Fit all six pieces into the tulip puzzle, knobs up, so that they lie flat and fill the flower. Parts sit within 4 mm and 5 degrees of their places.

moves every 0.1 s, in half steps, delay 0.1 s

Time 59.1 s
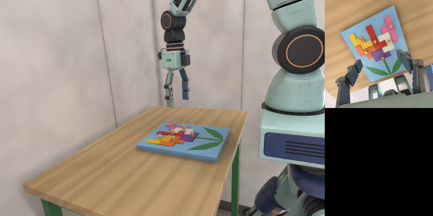C517 R514551446501600500559500581099e558424397

R495496503
hold
hold
hold
hold
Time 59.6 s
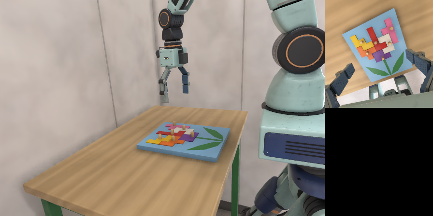C517 R512550447501600500559500581137e558424397

hold
hold
hold
hold
hold
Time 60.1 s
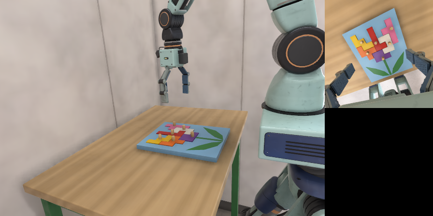C517 R512550447501600500559500581137e558424397

done
